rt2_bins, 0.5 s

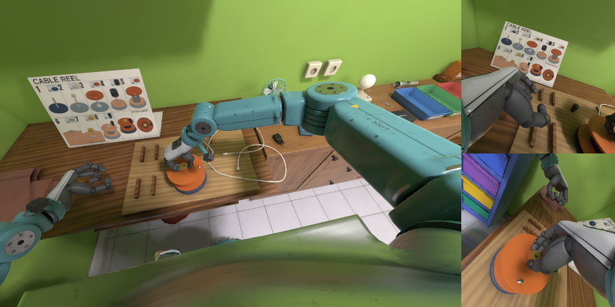R 415 97 941, 0 0 -100, 8 100 0, 21, tips 15 26 124, 24 60 125, 7 64 125. L 410 316 975, 42 -73 -54, -87 -50 0, 17, tips 17 -24 106, 17 -70 108, 6 -44 74. Base. Camera 118 -14 1414, 55 -11 -83, -20 -98 0

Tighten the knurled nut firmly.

0 129 127 127 128 128 47 244 128 135 125 127 123 127 128 124 126 128 128 128 128 128 128 207 128 128 128 128 128 128 128 128 128 128 128 128
